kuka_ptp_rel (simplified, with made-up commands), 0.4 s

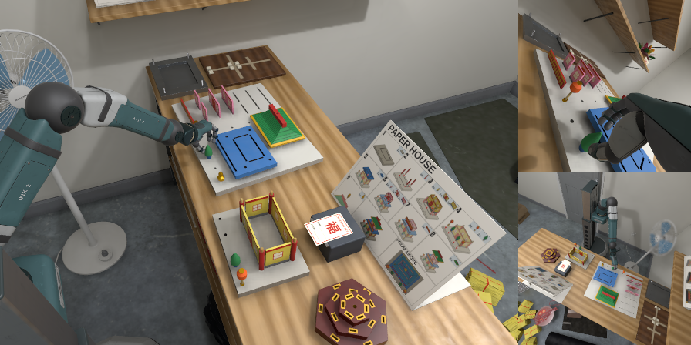R joints 60 48 91 -10 0, 427 -595 81, 12 -21 -97, 49 -84 25, 35, tips 15 21 125, 24 71 125, 6 72 126. Torso joints 611. Base. Camera -499 -314 928, 62 -32 -72, -45 -89 1

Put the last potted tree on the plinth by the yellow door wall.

PTP_REL {A1 0.00, A2 3.35, A3 -0.78, A4 -2.58, A5 0.00}
GRIP(35.6)
